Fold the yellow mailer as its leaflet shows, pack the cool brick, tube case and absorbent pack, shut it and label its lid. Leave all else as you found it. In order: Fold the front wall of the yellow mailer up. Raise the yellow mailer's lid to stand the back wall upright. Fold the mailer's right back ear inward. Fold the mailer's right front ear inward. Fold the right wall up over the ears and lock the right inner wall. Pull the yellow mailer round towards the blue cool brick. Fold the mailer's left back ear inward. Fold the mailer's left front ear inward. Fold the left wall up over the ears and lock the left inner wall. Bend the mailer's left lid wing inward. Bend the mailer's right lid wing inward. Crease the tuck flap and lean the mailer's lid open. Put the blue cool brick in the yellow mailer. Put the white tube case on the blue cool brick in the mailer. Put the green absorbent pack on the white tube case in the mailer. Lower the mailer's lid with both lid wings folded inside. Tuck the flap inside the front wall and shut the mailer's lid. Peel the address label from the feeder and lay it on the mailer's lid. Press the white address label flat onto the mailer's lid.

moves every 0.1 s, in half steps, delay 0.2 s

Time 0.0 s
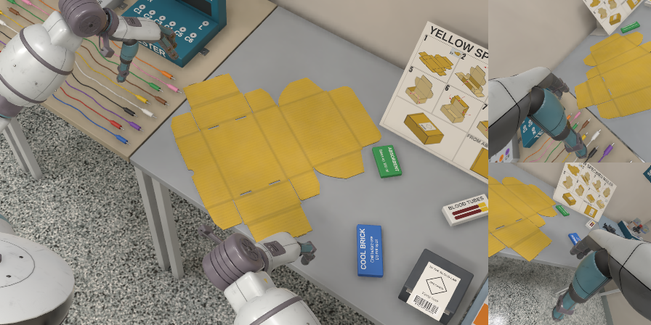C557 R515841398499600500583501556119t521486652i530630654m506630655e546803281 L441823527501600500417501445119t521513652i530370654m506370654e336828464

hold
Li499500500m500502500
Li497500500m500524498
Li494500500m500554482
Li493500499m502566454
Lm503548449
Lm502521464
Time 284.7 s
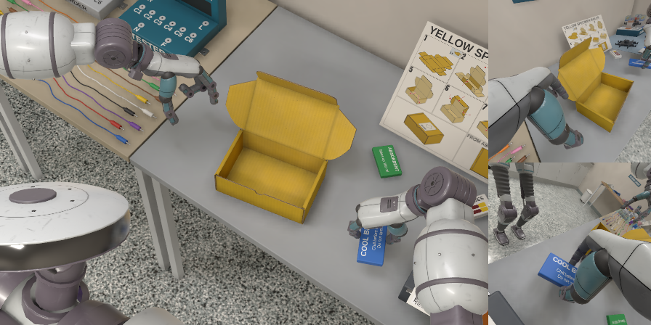C557 R572845424505600507404503529033t522521653i522594655m509555579e581791306 L471823494523593470414505449058t521496653i521389655m509446593e321767480

R483498529499570504500e499492467
R484500527499568504500
R484500527501568504500
R484496527502570502500
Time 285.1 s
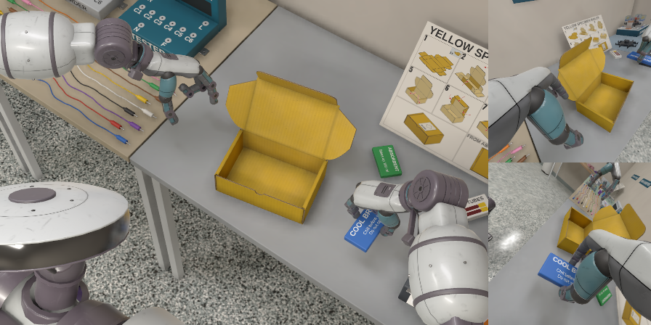C557 R569841429507600504424503564033t522521653i522594655m509555579e581789301 L471823494523593470414505449058t521496653i521389655m509446593e321767480

R484500527502570502500
R483500529502568502500
R483502529502568502500e502496511
R483500529502570502500e502502519
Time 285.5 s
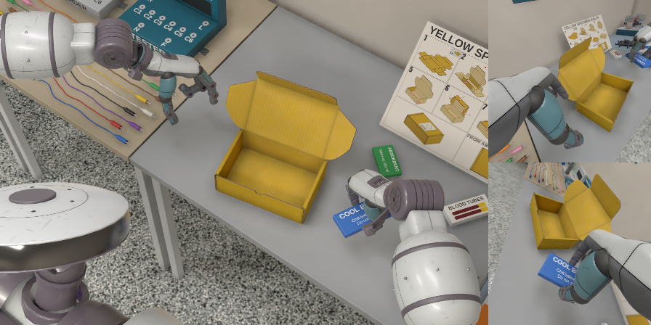C557 R565841434505600500467502595033t522521653i522594655m509555579e581788298 L471823494523593470414505449058t521496653i521389655m509446593e321767480

R484498527502570502500
R481500529502570502500
R477500532502566502500
R448502550502550502500
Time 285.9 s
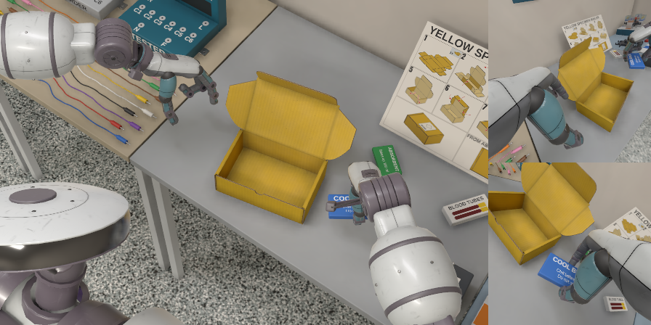C557 R562841440501600498515502599033t522521653i522594655m509555579e581790303 L471823494523593470414505449058t521496653i521389655m509446593e321767480

R415502569502530500500e491534603
R388504581502502498500e486530616
R379504584500482498500e483524611
R375506581500470498500e480524608
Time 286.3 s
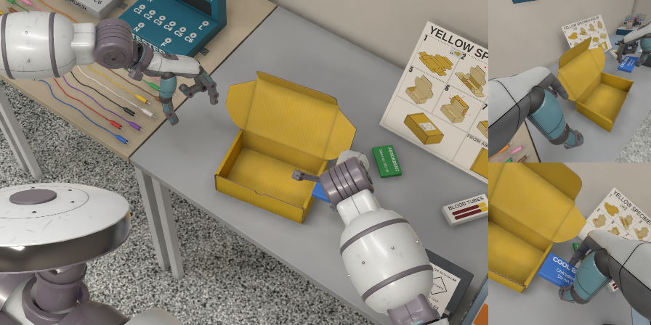C557 R549841450499600499543501590033t522521653i522594655m509555579e580796321 L471823494523593470414505449058t521496653i521389655m509446593e321766480

R380508580502468498500e475522605
R395534569502472498500e470532588
R416564557502478500500e469540565
R452598530e474550527
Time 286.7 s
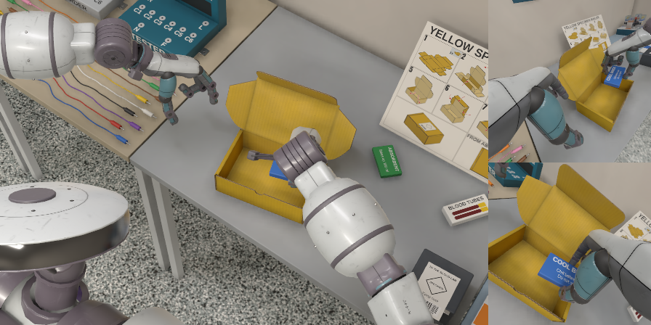C557 R525842466500600500525500597033t522521653i522594655m509555579e575801342 L471823494523593470414505449058t521496653i521389655m509446593e321767480

R483608511e480552500
R500592498502500500500e487544485
R503564497e490530488
R502530498
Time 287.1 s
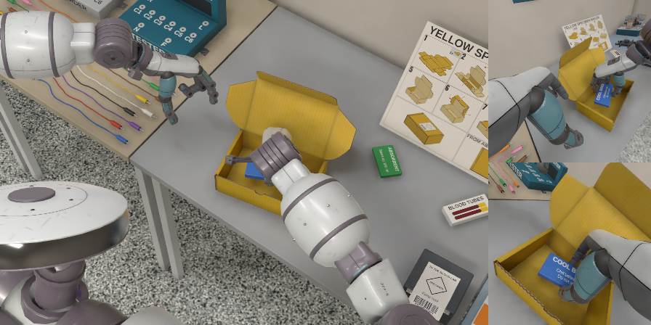C557 R516861472500600500518500598033t522521653i522594655m509555579e570810346 L471823495523593470414505449058t521496653i521389655m509446593e321767480

hold
hold
hold
hold
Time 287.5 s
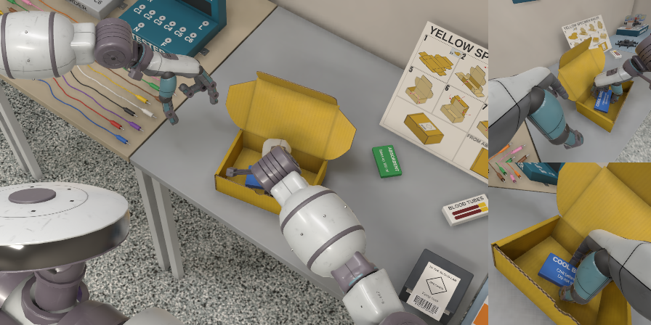C557 R516867472500600500517500598033t521521653i522594655m509555579e569812345 L471823494523593470414505449058t521496653i521389655m509446593e321766480

R500502500t500506499i500494499
Rt499500500i500499500
Rt500499500i500501500
R502502500
Rt500499500i500501500
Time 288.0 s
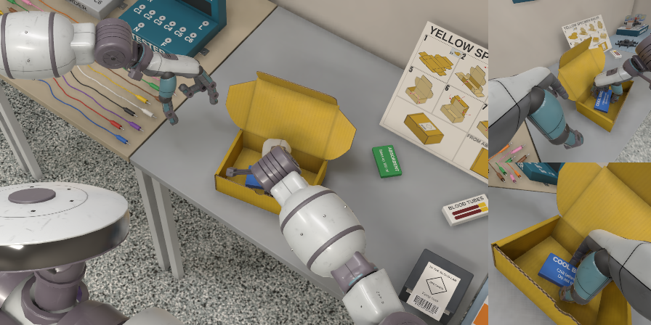C557 R516867472500600500517500598036t521520653i521596655m509555579e569812345 L471823494523593470414505449058t521496653i521389655m509446593e321766480

Rt500499500i500501500
R500500500t500495500i500505500m500500501
R500492500t500490500i500510500m500499507
R500462500t500486500i500513500m500500507
R500424498t500490500i500509500m500500508
R502388492t500496500i500504500m500500507e521446507
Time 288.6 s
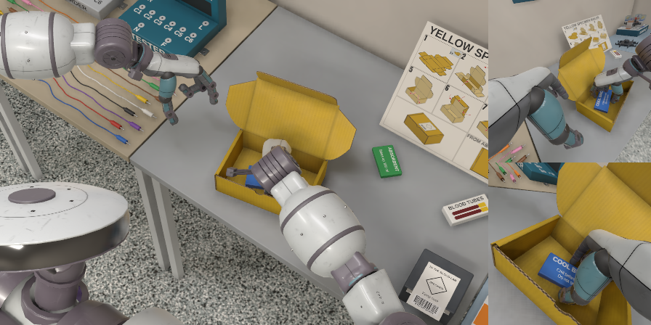C557 R516866472500600500518500598046t521513653i522603655m509554583e570811345 L471823494523593470414505449058t521496653i521389655m509446593e321767480

R514378485500498500500m500500506e527436498
R551404462498494502500t500501500e532442456
R591446440498492502500e536454414
R617478426498490502500e534462385
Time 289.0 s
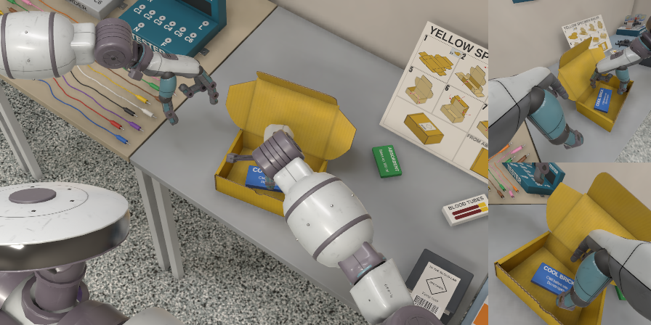C557 R518844470500600501517499599056t521506653i521610655m509554592e575801343 L471823494523593470414505449058t521496653i521389655m509446593e321767480

R622492421498490502500e528464381
R623492425498490502500
R624492429498490502500
R627494444500488500500
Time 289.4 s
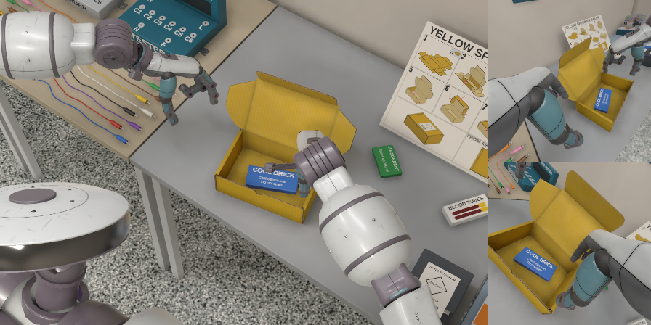C557 R538840457500600500511500599055t521506653i521610655m509554592e580795325 L471823494523593470414505449058t521496653i521389655m509446593e321767480

R634498460500484498500m500500501e504474435
R637504481503482497500e502480464
R642504497505482495500
R640504507505482495500
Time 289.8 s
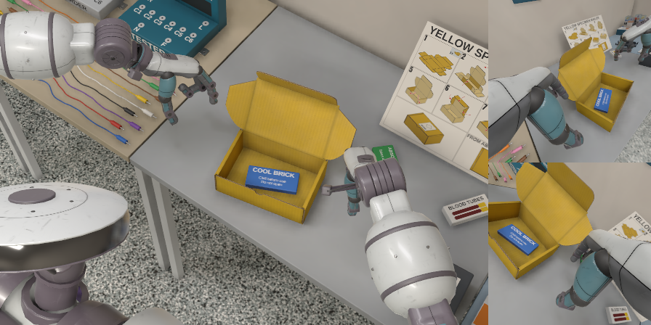C557 R567839445500600500500500600055t521506653i521610655m509554593e582788306 L471823494523593470414505449058t521496653i521389655m509446593e321767480

R640504507507480495500
R640504507508480493500
R642506505508480493500
R642504507508480493500e500506553
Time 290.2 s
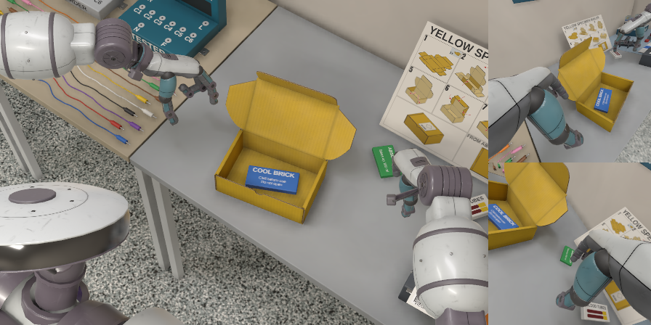C557 R595839447503600505487496599055t521506653i521610655m509554593e582789308 L471823494523593470414505449058t521496653i521389655m509446593e321767480

R638510508505482495500
R621538509500484498500
R597566507496486501500
R558580507489492502500
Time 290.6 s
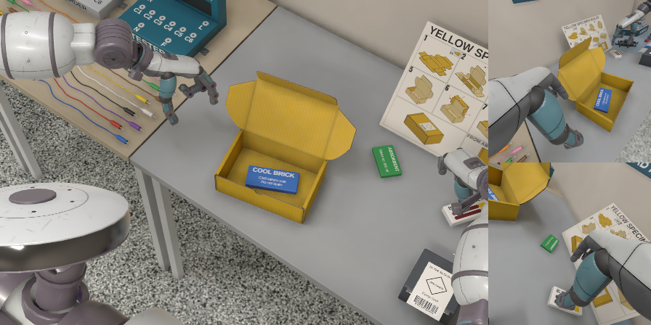C557 R624841449504599510474492596055t521506653i521610655m509554593e581792322 L471823494523593470414505449058t521496653i521389655m509446593e321767480

R526572504487498501500
R505544503490500500500
R500516500496500499500
R498500500
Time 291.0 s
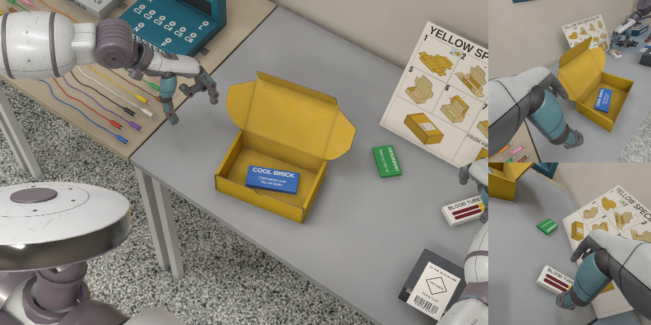C557 R635856449501600504469496595055t521506653i521610655m509554593e578795335 L471823495523593470414505449058t521496653i521389655m509446593e321767480

hold
hold
hold
hold
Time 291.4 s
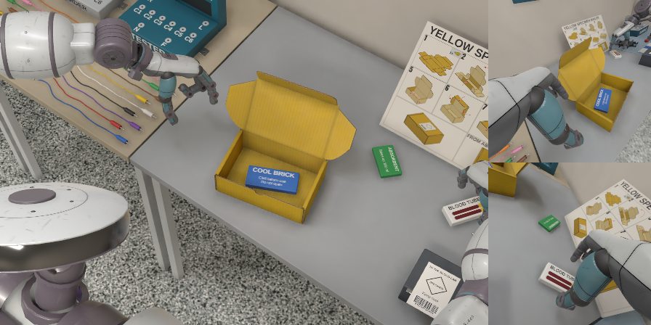C557 R634856449501600504469497595055t521506653i521610655m509554593e578796335 L471823494523593470414505449058t521496653i521389655m509446593e321767480

hold
R502500500
hold
hold
hold
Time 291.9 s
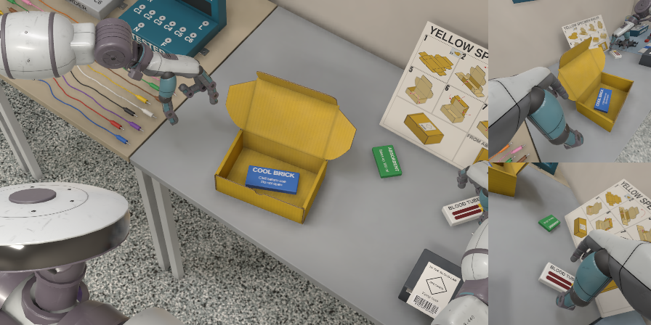C557 R634856449501600503469497595055t521506653i521610655m509554593e578795336 L471823494523593470414505449058t521496653i521389655m509446593e321767480

R501524504498500502500t500503500i500497500
R502548509493498503500t500505500i500495500
R500560508e488510543
R502548509496498501500t500504500i500495500
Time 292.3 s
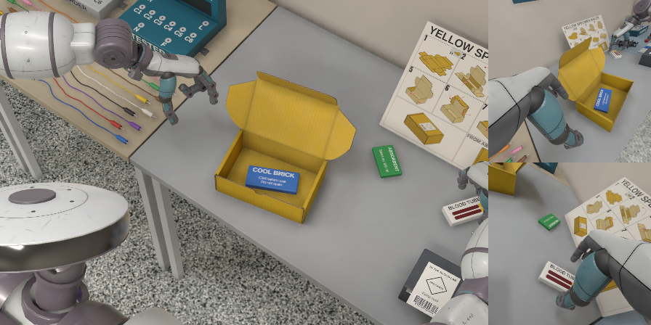C557 R635859450501600503469498595053t521508653i522608655m509554593e578796337 L471823494523593470414505449058t521496653i521389655m509446593e321767480

R502526502t500504500i500495500
R498510500t500504500i500495500
Rt500504500i500495500
Rt500504500i500495500
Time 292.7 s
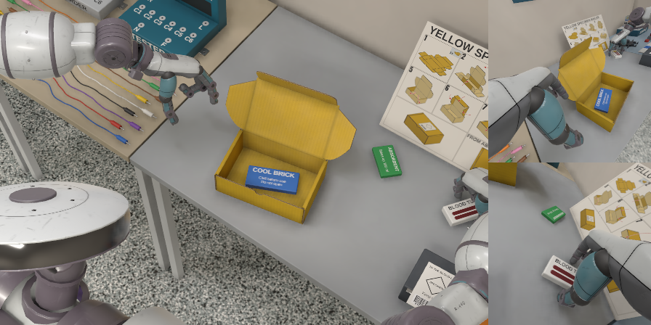C557 R635867451500600500468500595044t522514653i522601655m509554593e575798344 L471823494523593470414505449058t521496653i521389655m509446593e321767480

Rt500504500i500495500
Rt500504500i500495500
Rt500504500i500495500
Rt500504500i501495500
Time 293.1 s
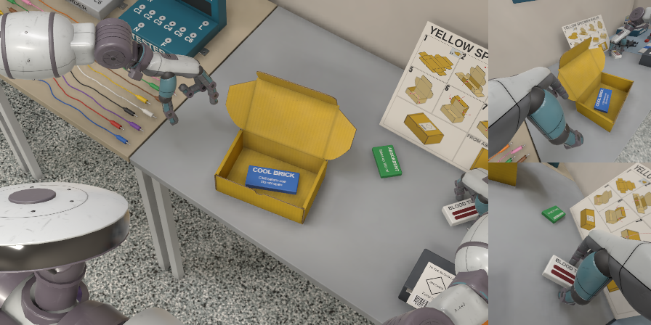C557 R635867451500600500468500595036t522518653i522595655m509554593e575798344 L471823494523593470414505449058t521496653i521389655m509446593e321767480

Rt500504500i501495500
Rt500504500i501495500
Rt500499500i500499500
Rt500503499i500496499m500500499
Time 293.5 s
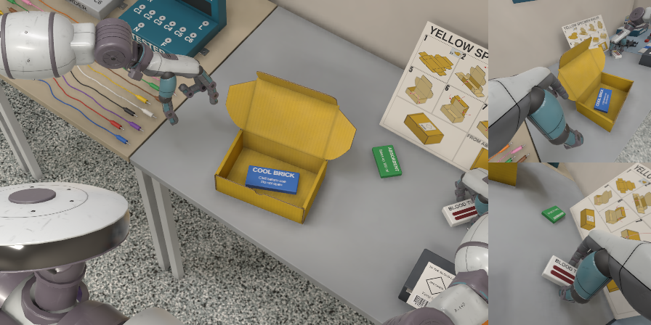C557 R635867451500600500468500595030t521522653i522590655m509554593e575798344 L471823494523593470414505449058t521496653i521389655m509446593e321767480

Rt501508499i501492499m500499496
Rt501513498i501489498
Rm500500496
Rt501513499i501488498m500500496
Rm500500496
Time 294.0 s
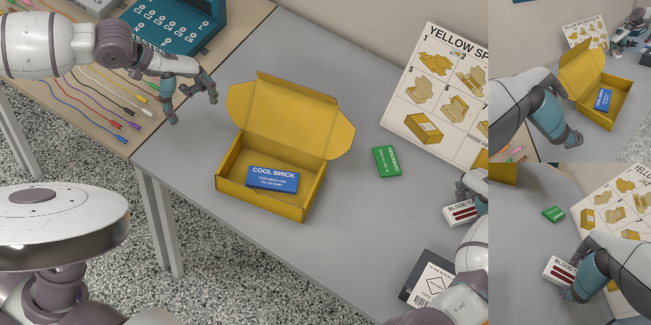C557 R635867451500600500468500595028t522523653i522589655m509554590e575798344 L471823494523593470414505449058t521496653i521389655m509446593e321767480

R500478500502502498500m500500496
R500440498507504497500m500500496
R493398496512506494500
R473374494513510495500m500500496e527464408
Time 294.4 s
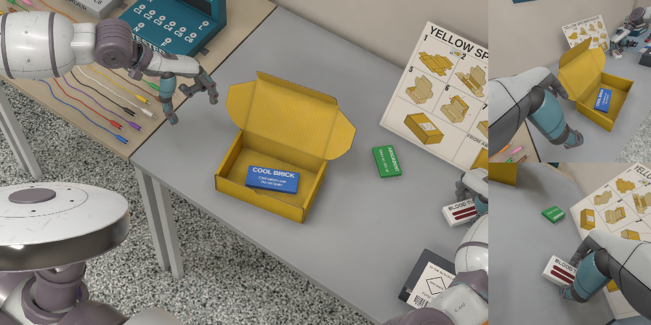C557 R635865451500600501469500595028t522524654i522589655m509554585e577797340 L471823495523593470414505449058t521496653i521389655m509446593e321767480

R436390492509514496500e523466395
R393434491502516498500e515476395
R361478491498518502500t500512498m500502498e508490408
R350496493497518505500e505490423
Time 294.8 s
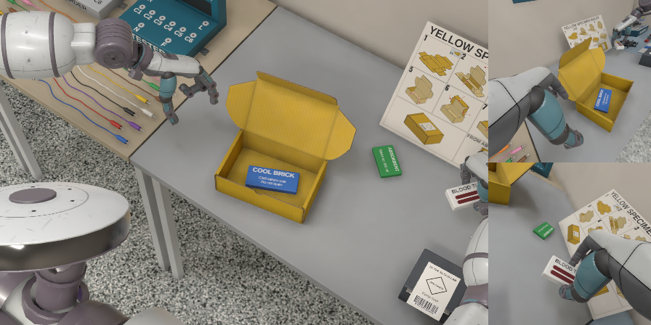C557 R630844450504600507475494597028t522524654i522589655m509554581e581791326 L471823494523593470414505449058t521496653i521389655m509446593e321766480

R348498491494518507500
R348498491495518505500
R348498491495518505500
R348498491494518507500
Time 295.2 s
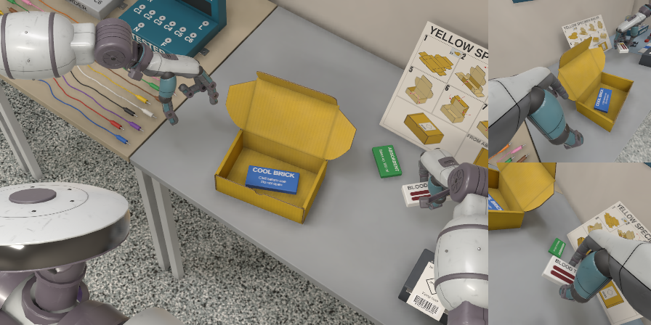C557 R597841448503600503489497599029t521524653i522589655m509556579e582788308 L471823494523593470414505449058t521496653i521389655m509446593e321767480

R351498499494518507500e499500504
R352500512497516505500e500506529
R357500536497514503500e498518557
R363506555500514502500e493530587
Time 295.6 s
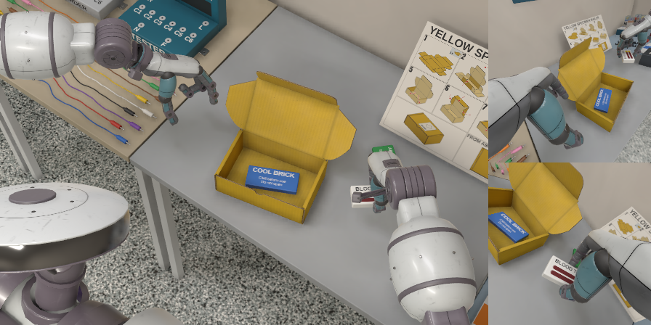C557 R566841446501600500502500600029t521524653i522589655m509556579e582789308 L471823494523593470414505449058t521496653i521389655m509446593e321766480

R368500577502512500500e488530610
R371506582500512500500e481534623
R375508583500510500500e474532627
R380520580502510500500e464538623
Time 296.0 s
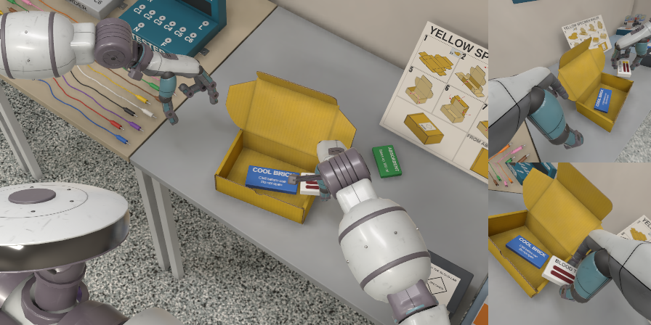C557 R539842457500600500511501599029t521524653i522589655m509556579e579795328 L471823494523593470414505449058t521496653i521389655m509446593e321767480

R404548563502508498500e463546594
R445586535e469554546
R483600513e478552507
R502584500e488540489
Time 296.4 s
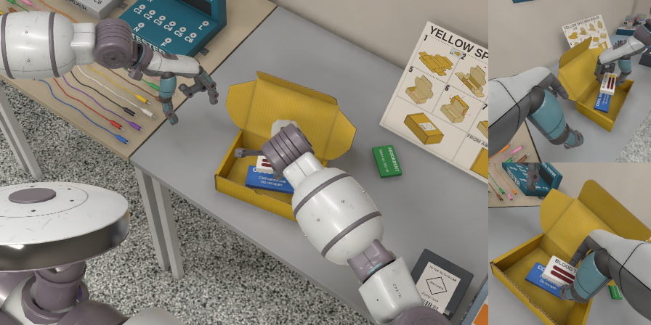C557 R516848472500600500517500599029t521524653i522589655m509556579e572804347 L471823495523593470414505449058t521496653i521389655m509446593e321767480

R503550497502500500500e494522490
R503524497
hold
hold
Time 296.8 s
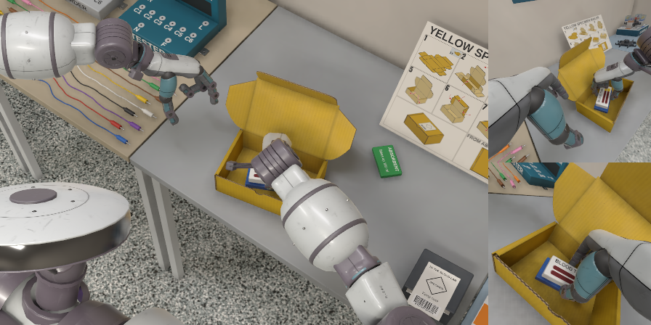C557 R516863472500600500517500598028t521524653i522589655m509556579e571809346 L471823494523593470414505449058t521496653i521389655m509446593e321767480

hold
Rt501509499i501490499
Rt500503500i500497500
Rt500499500i500500499
R500502500500502500500i500501500
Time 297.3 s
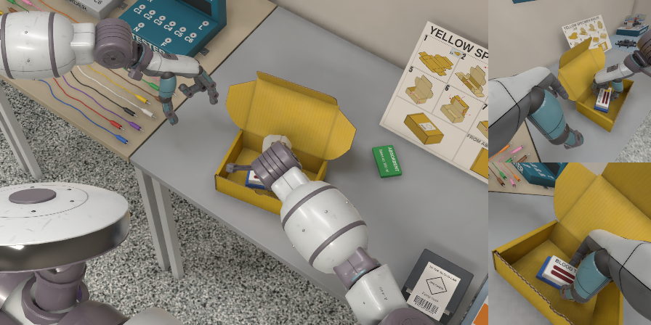C557 R516863472500600500517500598030t521523654i522590655m509556579e571809346 L471823494523593470414505449058t521496653i521389655m509446593e321767480

Rt500499500
Rt500499500i500501500
R500498500t500497500i500502500
R500490500t500493500i499508500m500499504
R498456500t500492500i499510500m500498508
R501420494t501491500i500511500m500498509
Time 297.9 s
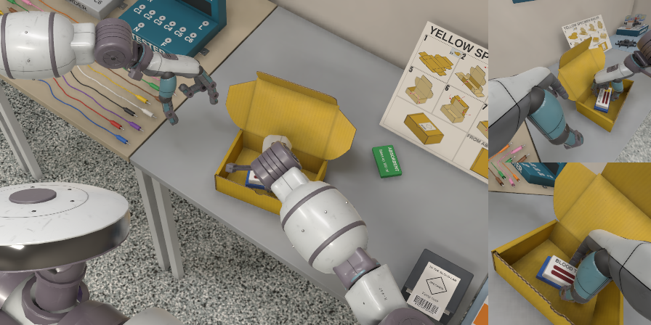C557 R516863472500600500518500598033t521521654i522592655m509556579e571809346 L471823494523593470414505449058t521496653i521389655m509446593e321767480

R520394482500498500500t500490500i500510500m500500509e524444485
R547396463500496500500t500489500i500510500e534436458
R584426443500494502500t500489500i500510500m500501504e539444418
R611470424498494502500t500489500i500511500e535462387
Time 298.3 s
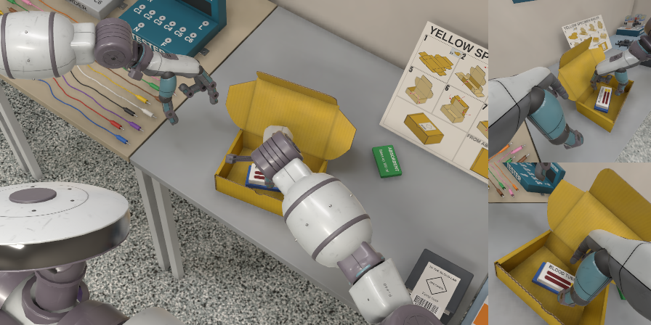C557 R518847470500600501517499598051t521509654i521606655m509554590e575800343 L471823495523593470414505449058t521496653i521389655m509446593e321766480

R631490419498492502500t500489500i500511500e528466373
R632494421500492500500t500489499i500510499e520466375
R634494440502490500500t501492499i501507499e513466394
R636496467502486500500t501496499
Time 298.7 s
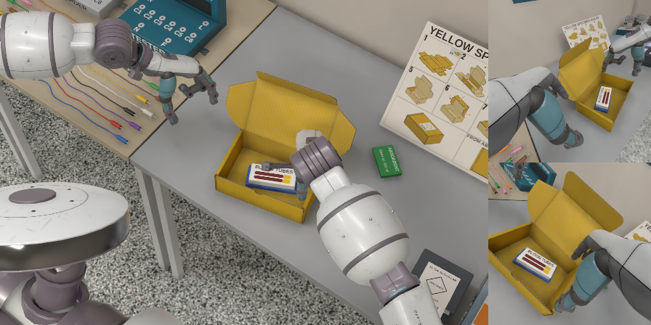C557 R540840455500600500512500599074t521494654i521621655m509555592e581792319 L471823494523593470414505449058t521496653i521389655m509446593e321767480

R636502514504482501500t500499500
R629510557506480499500i500502499
R615524591506478499500
R600536604504480499500e490520602
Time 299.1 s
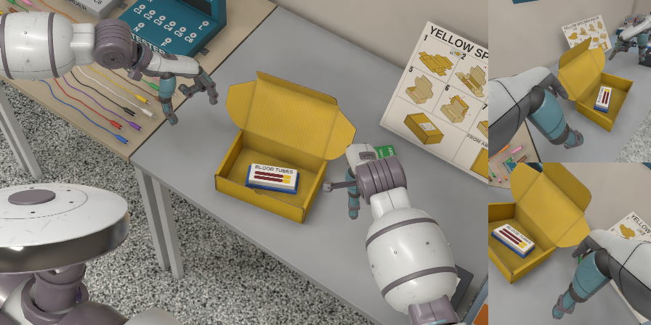C557 R564839451500600502504498600081t522489653i522624654m509555592e582789310 L471823494523593470414505449058t521496653i521389655m509446593e321767480

R574556611500484498500e481524621
R551568610499488496500e474528627
R530568595497492495500e468528614
R519552572497494495500e472520588
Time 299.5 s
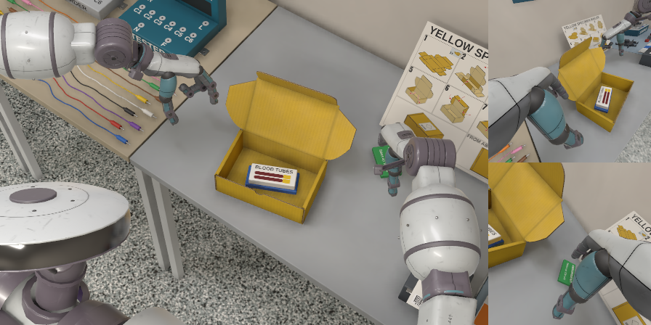C557 R586847473499600505489495599079t521489653i522622655m509555592e578795336 L471823494523593470414505449058t521496653i521389655m509446593e321767480

R507528541
R501512515
hold
hold
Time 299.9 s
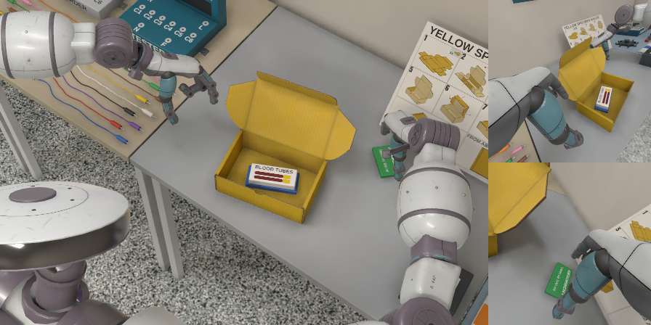C557 R590856485500600503485497599079t521489653i522622655m509555592e574798348 L471823495523593470414505449058t521496653i521389655m509446593e321767480

hold
hold
hold
R498500502
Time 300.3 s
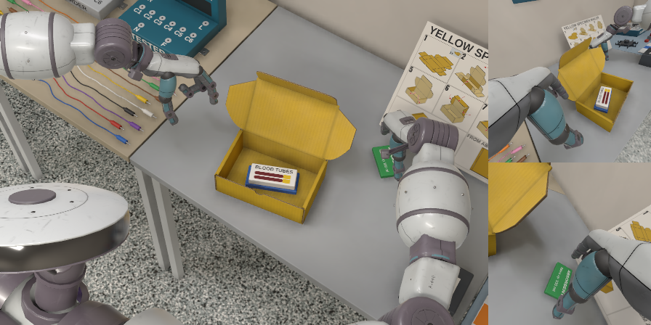C557 R590856485501600503485497599079t521489653i522622655m509555592e574798348 L471823494523593470414505449058t521496653i521389655m509446593e321767480

hold
hold
hold
R502528502498500500500t500505501i499499500
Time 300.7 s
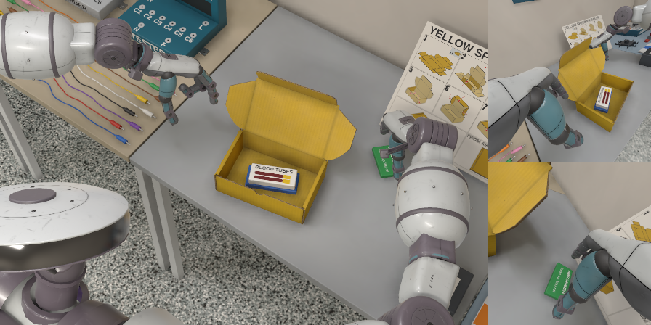C557 R590856486501600503485497599079t521489653i522622655m509555592e574798348 L471823494523593470414505449058t521496653i521389655m509446593e321767480

R502554502494500501500t500507501i499498500
R500562500i500499499
R500542500t500504500i500502499
R502524498t500503500i500504498
